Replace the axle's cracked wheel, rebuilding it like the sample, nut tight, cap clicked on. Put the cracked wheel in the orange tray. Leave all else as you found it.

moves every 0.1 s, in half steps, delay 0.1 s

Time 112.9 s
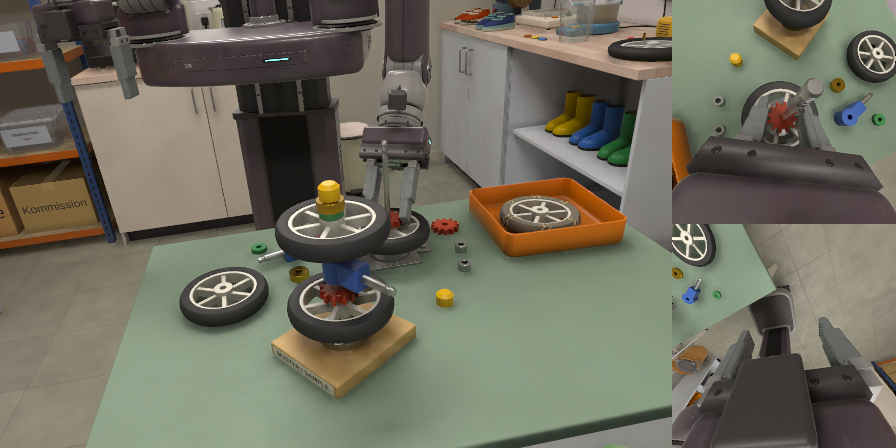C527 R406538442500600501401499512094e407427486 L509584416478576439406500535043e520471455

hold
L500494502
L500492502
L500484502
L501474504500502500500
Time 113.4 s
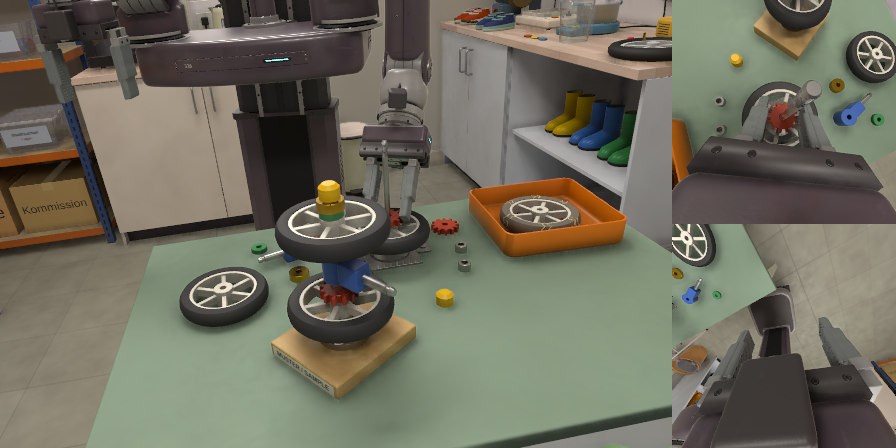C527 R406538441499600501401499512094e407427486 L509583416478576439406500535053e520469456

L510472516500512500500
L523478526500522500500
L537490524500530500500
L544500517500536500500
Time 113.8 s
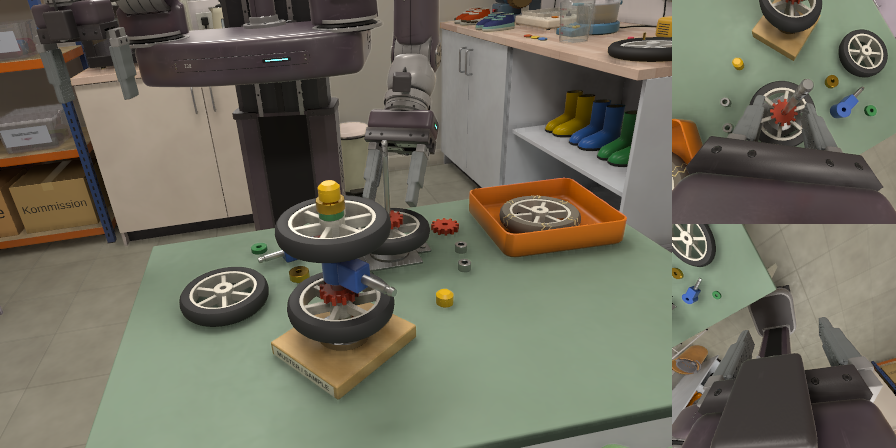C527 R406538442500600501401500512094e407427486 L512578419471576442411500545053e528465459

L545508509500538500500
L544512500500536498500
L541514496502536498500
L539514494502538500500
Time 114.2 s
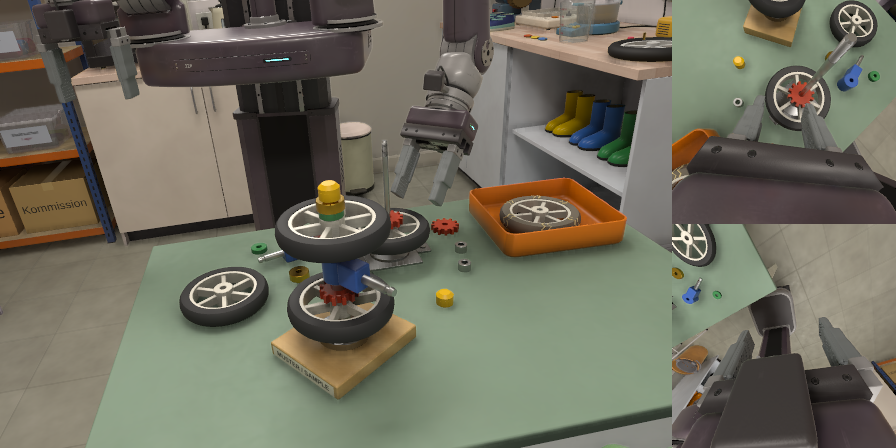C527 R406538441500600501401499512094e407427486 L522581420456576452426500568053e540469458

L538516491500536500500
L536520489500534498500
L530522490500530498500
L521522493500522500500
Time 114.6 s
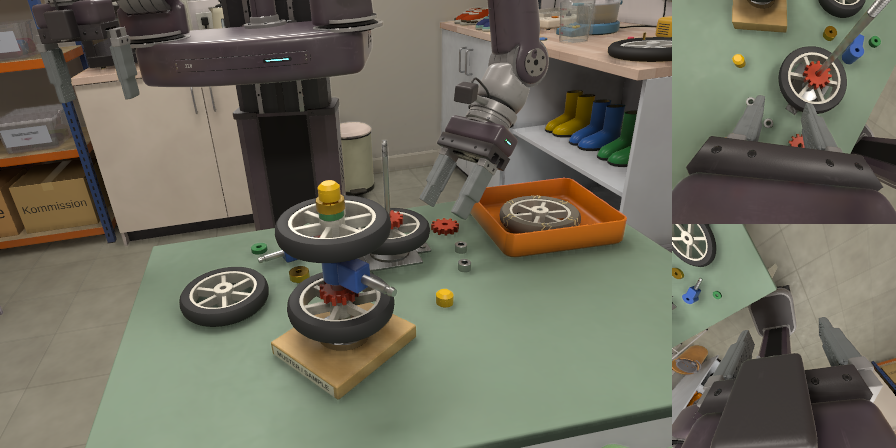C527 R406538441500600501401499512094e407427486 L531585417445576466447500585053e548476454

L511520496500516500500
L504518499500512498500
L500514500
L500510502498502500500
